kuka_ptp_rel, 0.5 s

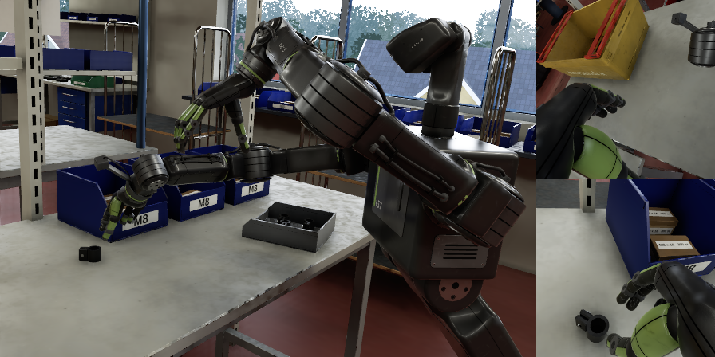R joints 74 26 -72 65 30 -92 124, 681 -279 72, 40 6 -92, 14 -99 0, 36, tips 15 21 124, 23 72 125, 7 72 125, -10 40 66, -22 39 59. L joints 119 15 -80 96 83 -99 79, 452 -12 345, 0 0 -100, -100 0 0, 96, tips 15 12 123, 21 -106 124, 4 -106 125, -13 -107 122, -28 -104 102. Torso joints 403. Camera 506 919 528, -16 -95 -25, -99 15 8

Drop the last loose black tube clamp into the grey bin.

R: PTP_REL {A1 -1.86, A2 -4.78, A3 -0.45, A4 -10.22, A5 -2.02, A6 6.66, A7 -0.68}
R: GRIP(49.8)
R: SET_thumb({thumb_x 0.0, thumb_y -4.5, thumb_z 0.0})
R: SET_index({index_x 0.0, index_y 4.5, index_z 0.0})
R: SET_middle({middle_x 0.0, middle_y 4.5, middle_z 0.0})
